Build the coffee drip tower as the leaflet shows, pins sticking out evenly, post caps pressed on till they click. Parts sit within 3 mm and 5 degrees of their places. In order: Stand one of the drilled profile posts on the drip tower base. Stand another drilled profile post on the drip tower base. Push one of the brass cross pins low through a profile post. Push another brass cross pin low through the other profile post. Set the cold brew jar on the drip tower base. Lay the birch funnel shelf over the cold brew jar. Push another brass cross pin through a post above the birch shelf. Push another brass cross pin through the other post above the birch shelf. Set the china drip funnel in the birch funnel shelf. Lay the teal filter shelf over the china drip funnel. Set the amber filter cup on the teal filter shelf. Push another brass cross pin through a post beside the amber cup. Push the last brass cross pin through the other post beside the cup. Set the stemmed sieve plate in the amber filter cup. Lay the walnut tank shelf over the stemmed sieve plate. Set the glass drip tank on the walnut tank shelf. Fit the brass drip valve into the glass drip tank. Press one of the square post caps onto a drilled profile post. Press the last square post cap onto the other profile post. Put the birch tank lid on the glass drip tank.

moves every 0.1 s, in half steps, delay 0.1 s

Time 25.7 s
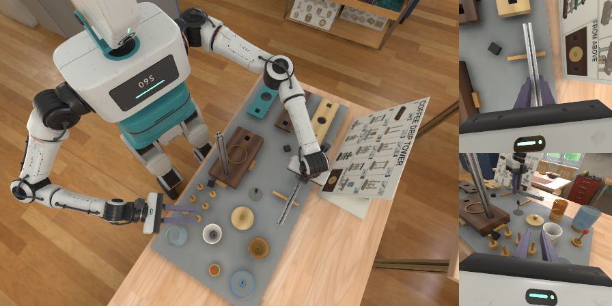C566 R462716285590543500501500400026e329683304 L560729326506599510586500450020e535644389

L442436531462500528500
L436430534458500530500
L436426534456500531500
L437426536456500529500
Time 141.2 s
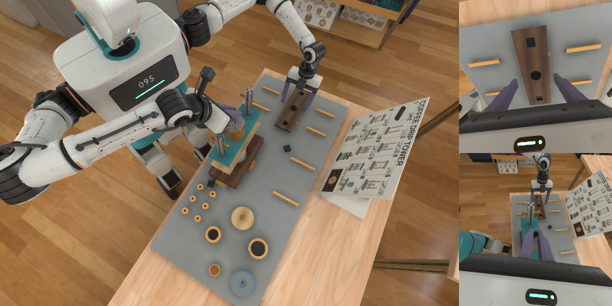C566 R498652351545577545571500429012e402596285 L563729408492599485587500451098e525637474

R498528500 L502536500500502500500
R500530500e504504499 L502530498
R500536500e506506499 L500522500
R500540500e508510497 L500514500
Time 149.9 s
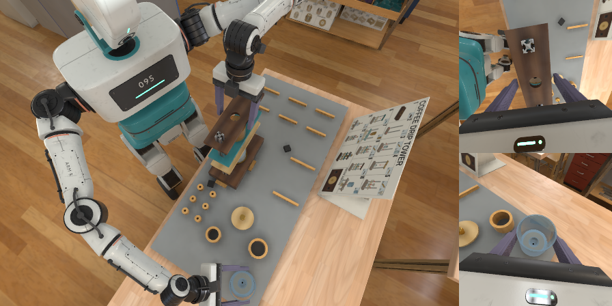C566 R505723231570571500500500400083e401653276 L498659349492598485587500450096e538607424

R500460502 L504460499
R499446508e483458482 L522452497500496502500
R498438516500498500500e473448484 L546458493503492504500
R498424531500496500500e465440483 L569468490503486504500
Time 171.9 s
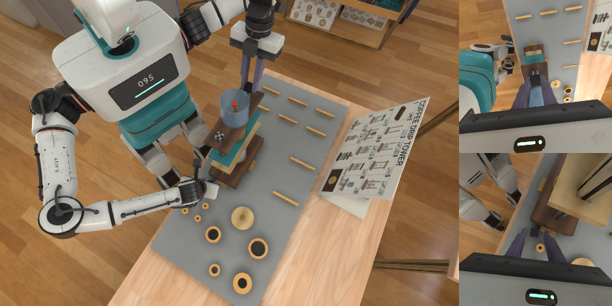C566 R470731321511591539596500473045e398640272 L509647369489598482587500450025e537612446

R499528504 L500516500
R500520502 L500516500
R500514502 L500516500498500500500
L500516500
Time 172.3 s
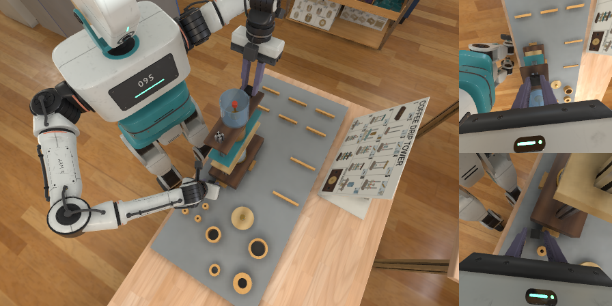C566 R471736322511591539596500473045e399643273 L509650369489598481587500450025e537614448

L500522500
L502522500
L502522500
hold
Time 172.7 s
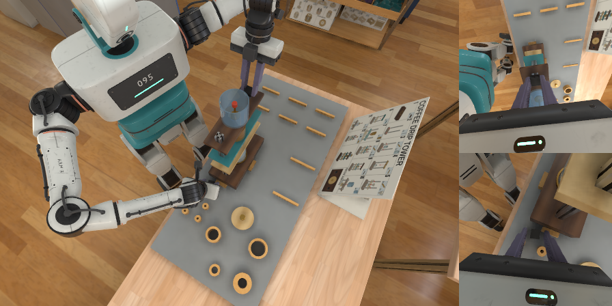C566 R471736322512591539596499473045e399643273 L509650369490597480587499450025e537614448

hold
L502514500
L502508502
L502502500
L502498500
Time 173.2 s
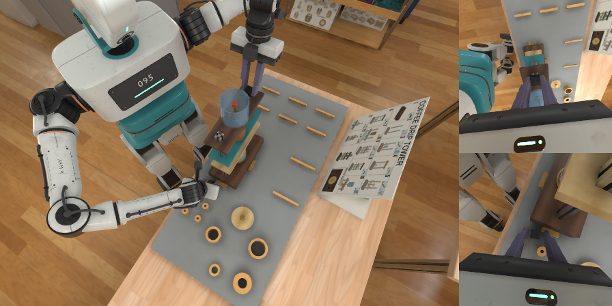C566 R471736322512591539596499473045e398643273 L509650369489598481587500450025e537614447

hold
L500496498
hold
hold
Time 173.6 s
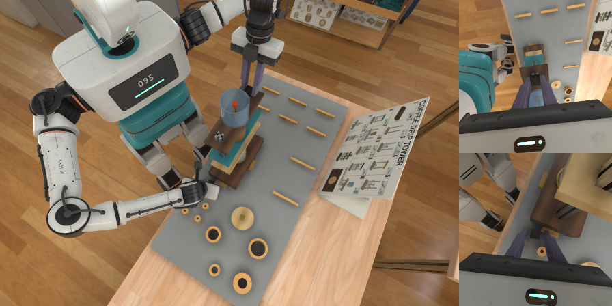C566 R471736322512591539596499473045e398643273 L509650369490598482587500450025e537614447

hold
L500500500500500500500
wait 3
R500508500500498502460 L502500500500500500517
R500508500500498502460
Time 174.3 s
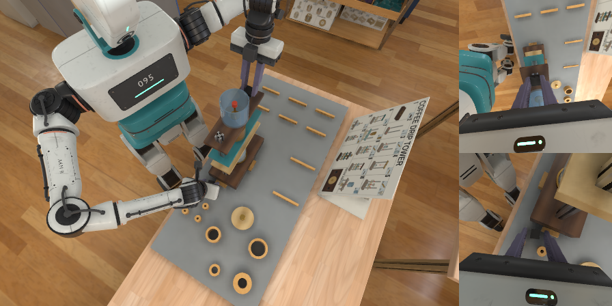C566 R471736322512591539596499473045e398643273 L509650369490598482587500450025e537614447

R500508500498498502460
R498506502501498504465
hold
R497506505500500502500
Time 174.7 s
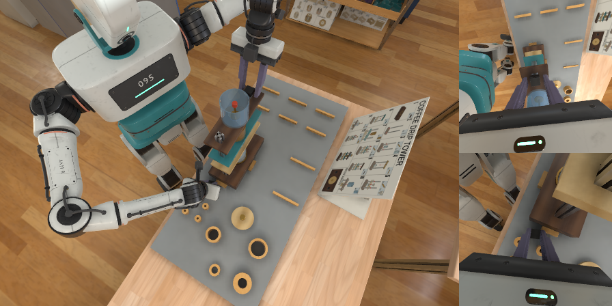C566 R471736321511591539596500473025e399643273 L509650369490598482587500450042e537614447

R497504505 L500500500
R496486503 L500484500
R496460501 L502464500
R501426496 L516458496494498499500
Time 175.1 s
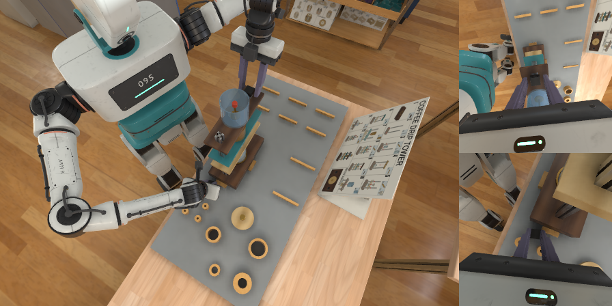C566 R471734322511591539596500473025e398641273 L509648369490598482587500450042e537612446

R501406494e487446492 L537464492486498498500
R501398494500502502500e485442494 L557476492473496496500
R501396494e483444496 L570488494462494491500
R501396492502502502500e484450498 L576506507458494488500
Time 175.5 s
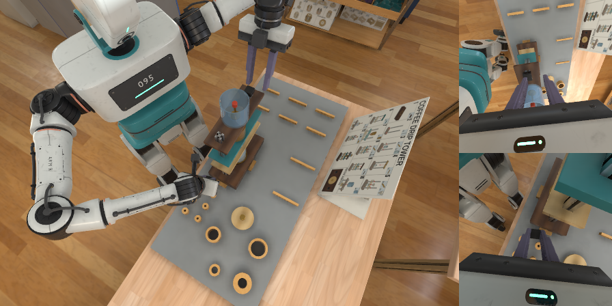C566 R471713320511592539596500472025e394629271 L519641367493594467588490453042e535618455

R501396490502504502500e480454499 L576524525460494488500
R500396488502506502500e484454502 L573536540470496490500
R502396490502506502500e486456504 L568540549479498493500
R504396489502506502500e491456507 L564540551487498494500
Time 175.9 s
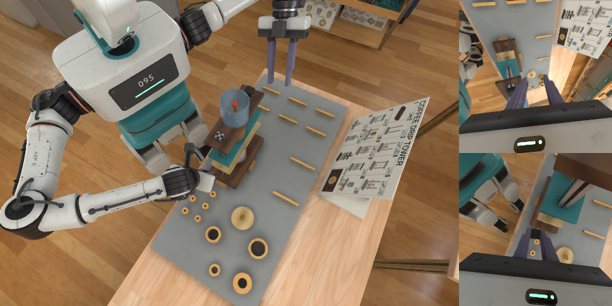C566 R471690318512591539595501469025e391618272 L535646373501582443588472461042e524635475

R505396491502506502500e491454509 L560540554493498497500
R505396495500508502500e498454512 L551532545498498498500
R510398501500510502500e500456514 L539524535500500498500
R513400508502512500500e507452519 L528514522
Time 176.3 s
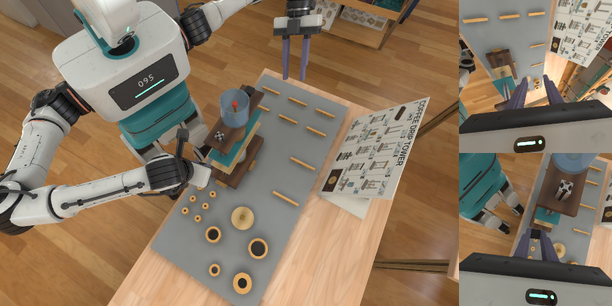C566 R472667316513591539593502463025e390608274 L547654384503579438588468464042e516642481

R519400517502512500500 L518508513
R531412532500512500500 L509504507
R543430546498512498500 L503502504
R548458552498510498500e539464535
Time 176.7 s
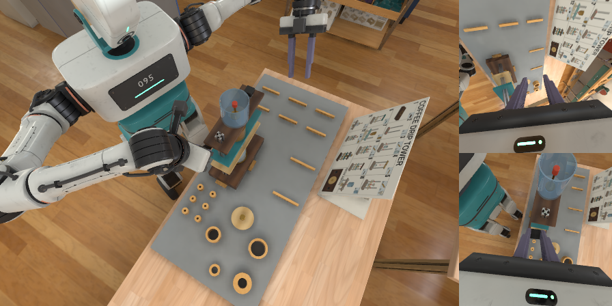C566 R478646321517591538589502454025e395599280 L551656386503579439587468463042e516643482

R543486546498508498500
R533504532
R521510517499500496500
R509510509
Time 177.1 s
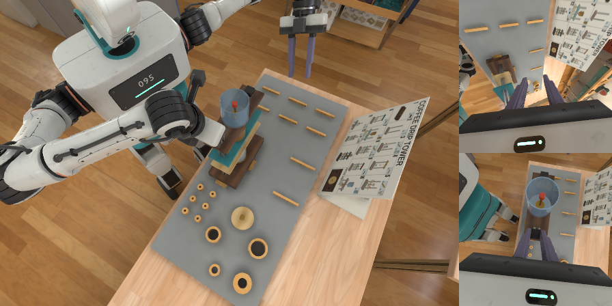C566 R486643330520591536587501450025e402596285 L551656387503579439587468463042e516643482

R503508506
hold
R502502500
hold
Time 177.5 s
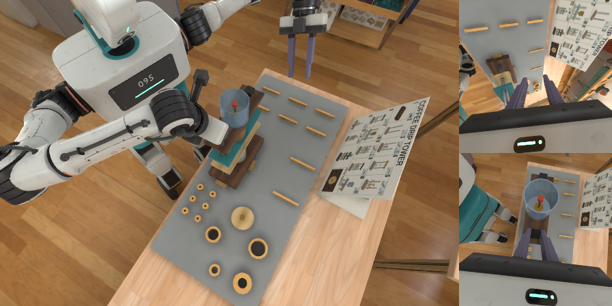C566 R487645331520591536587500451025e402596285 L551656387503579439587468463042e516643482

hold
R498508500500502500500
R498516500
R498518498
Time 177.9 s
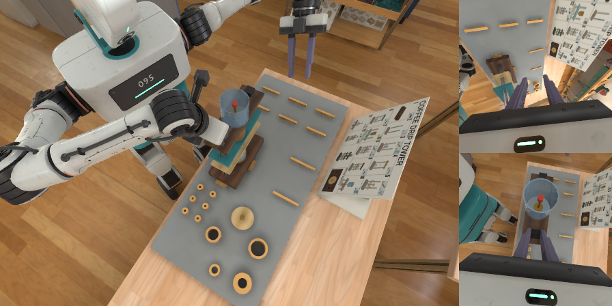C566 R487646331521591535587500450025e402597284 L551656387503579439587468463042e516643482

R500518500
R500518500
R500516500
R500518498e500500500
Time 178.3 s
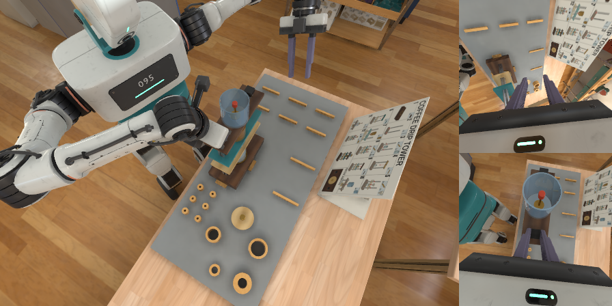C566 R487649331521591536587499450025e402598283 L551656387503579439587468463042e516643482

R500524498
R498524498
hold
R500524498
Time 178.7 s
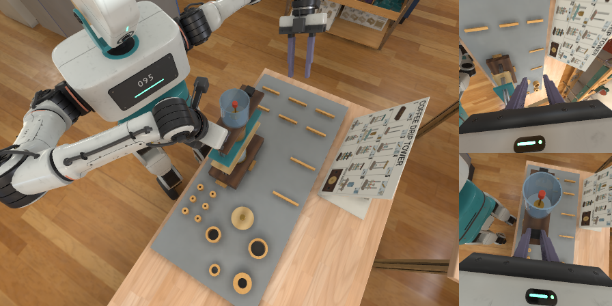C566 R487649331522591536586499450025e401598283 L550656387503579439587468463042e516643482

hold
hold
R500516500
R500508500
R500502500
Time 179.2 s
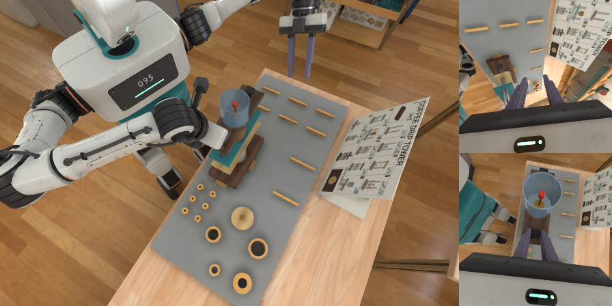C566 R487649331522591536586499450025e402598283 L551656387503579439587468463042e516643482

R498498500 L502500500
R498496500
hold
hold
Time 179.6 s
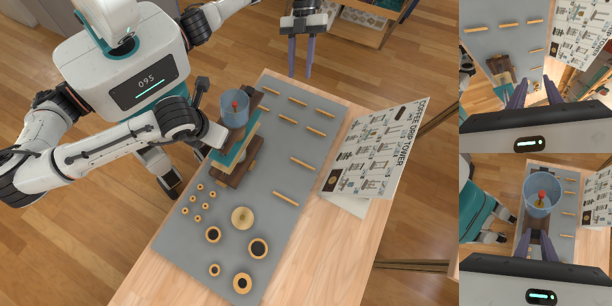C566 R487649331521591535587499450025e402598284 L551656386503579439587468463042e516643482

R500500500500500500500
hold
hold
hold
